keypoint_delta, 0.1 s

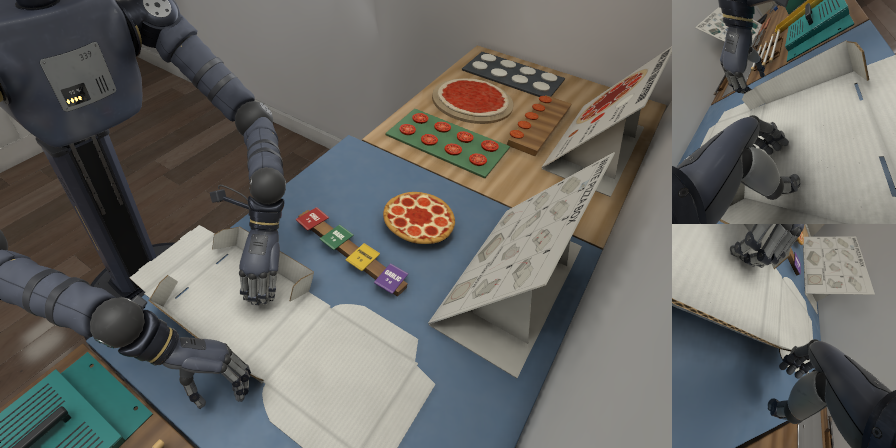R -180 783 341, 19 89 -42, 92 0 40, 47, tips 15 16 124, 21 77 126, 4 78 125, -12 78 122, -28 80 109. L -147 803 587, 1 100 0, 15 0 99, 47, tips 15 -16 124, 21 -78 125, 4 -78 125, -12 -78 122, -28 -80 109. Base. Camera 821, 2 72 69, 100 -3 0

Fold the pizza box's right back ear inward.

R520492522500501500506501508t500500500i500501500m499501500r500500500l500500500 L501509500500500506499501497t499499500i500496500m500500500r500500500l500501500 B500500500
